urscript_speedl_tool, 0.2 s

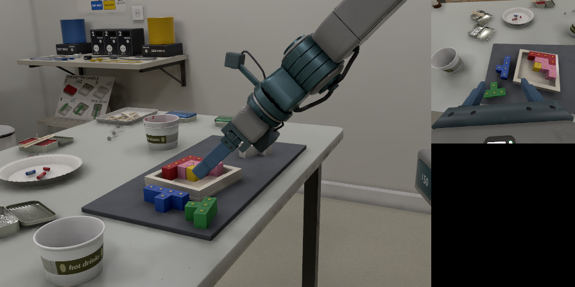R -16 243 705, -68 70 22, 31 0 95, 78. Camera 344, -1 29 96, 100 3 0

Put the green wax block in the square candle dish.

speedl(in_tool([-0.067, -0.090, 0.039, 0.11, 0.00, -0.12]), a=5)
rq_move(74)
